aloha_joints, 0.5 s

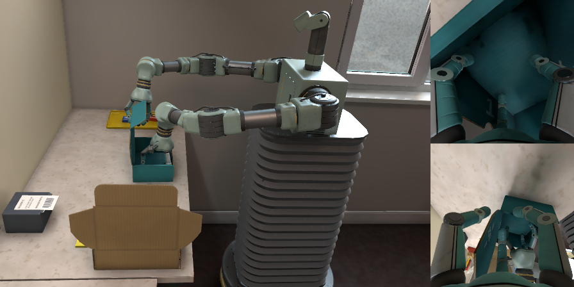R joints 85 26 -82 50 -111 91 14, 684 -197 913, 15 30 -94, -95 32 -5, 47, tips 0 -32 146, 26 15 146, -28 16 146. L joints 82 5 -101 66 -125 87 41, 586 -10 802, 13 0 -99, 99 3 13, 105, tips 0 61 147, 54 -31 147, -51 -29 147. Torso joints 339. Base. Camera 547 1366 1627, -12 -88 -46, -99 9 8
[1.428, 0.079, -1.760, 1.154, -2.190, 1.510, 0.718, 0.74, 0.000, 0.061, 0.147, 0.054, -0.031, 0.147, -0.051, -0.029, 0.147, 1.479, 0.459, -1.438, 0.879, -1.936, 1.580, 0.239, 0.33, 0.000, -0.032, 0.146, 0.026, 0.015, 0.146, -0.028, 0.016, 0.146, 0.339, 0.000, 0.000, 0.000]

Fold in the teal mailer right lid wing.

[1.398, 0.089, -1.771, 1.168, -2.227, 1.475, 0.763, 0.60, 0.000, 0.061, 0.147, 0.045, -0.035, 0.148, -0.041, -0.025, 0.147, 1.436, 0.595, -1.410, 1.377, -2.058, 1.534, 0.809, 0.35, 0.000, -0.033, 0.146, 0.028, 0.016, 0.147, -0.029, 0.016, 0.146, 0.338, 0.000, 0.000, 0.000]
